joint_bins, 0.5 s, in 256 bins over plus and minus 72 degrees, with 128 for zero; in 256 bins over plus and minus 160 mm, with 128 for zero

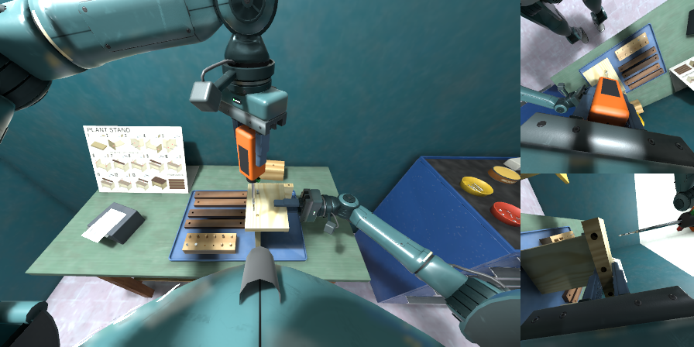R joints 20 37 -41 88 135 -58 -9, 415 -54 198, 1 100 -1, 0 1 100, 18. L joints 110 18 -84 101 112 -98 41, 374 16 436, 0 1 -100, 70 71 1, 42. Torso joints 494. Base. Head 0 45. Camera 110 -1 644, 71 0 -71, 0 -100 0

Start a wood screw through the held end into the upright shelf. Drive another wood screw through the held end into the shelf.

128 128 128 128 128 128 128 1 128 126 128 126 128 128 128 74 128 128 128 128 128 128
